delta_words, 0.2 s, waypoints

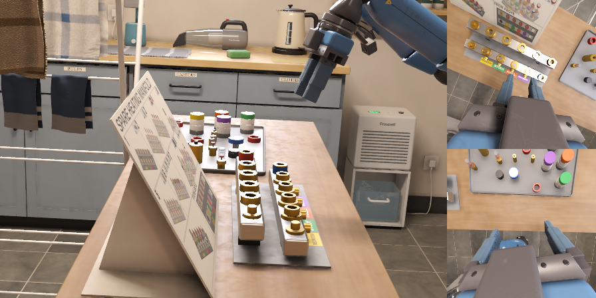R 256 263 1755, -34 94 -6, -17 0 98, 94. L 173 238 1302, -37 92 -10, -25 0 97, 34. Base. Camera 1338, 1 27 96, 100 -5 0

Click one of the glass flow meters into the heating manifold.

R left 3 down 2 away 4 tipaway 0 L left 3 down 1 away 4 tipaway 0 B510476493
